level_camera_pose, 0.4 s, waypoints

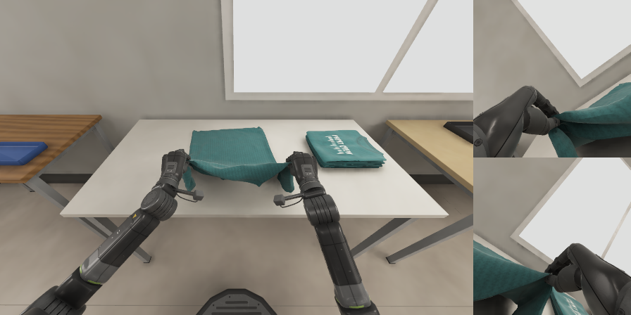R 198 428 437, -2 61 79, -1 -79 61, 0, tips 16 39 125, 22 51 126, 4 49 125, -12 47 122, -28 49 109. L -192 442 460, 1 62 79, -1 79 -62, 0, tips 15 -38 125, 21 -52 126, 4 -54 126, -13 -47 122, -28 -49 109. Base. Head 0 42. Camera 1429, 0 68 73, 100 0 0
R550607359498561579499421561000t500500500i500500500m500500500r500500500l500500500 L452610365501562579499579438000t500500500i500500500m500500500r500500500l500500500 B500500500 E500500

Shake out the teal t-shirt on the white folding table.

R549614347500565576500424565000t504536482i497478490m501491496l500501500 L452616353500565576500576435000t504462481i498522490m500511494
